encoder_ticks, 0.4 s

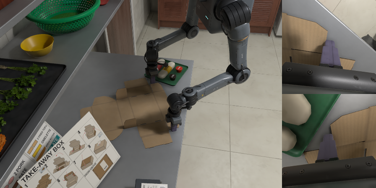R joints -2 7 -18 91 -60 -84 73, 343 -116 20, 0 -1 -100, -9 100 -1, 0. L joints -20 -4 12 103 -3 -83 -4, 304 305 12, 0 1 -100, -9 100 1, 0. Torso joints 629. Base. Camera 577 1242 1155, -8 -74 -67, -99 15 -5
2026,2123,1842,3083,1364,1093,2880,0,1824,2007,2180,3225,2019,1102,2000,0,629,0,0,2048

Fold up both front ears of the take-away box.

1991,2024,1924,3142,1312,984,2845,0,1823,2004,2181,3225,2017,1103,1998,0,629,0,0,2048
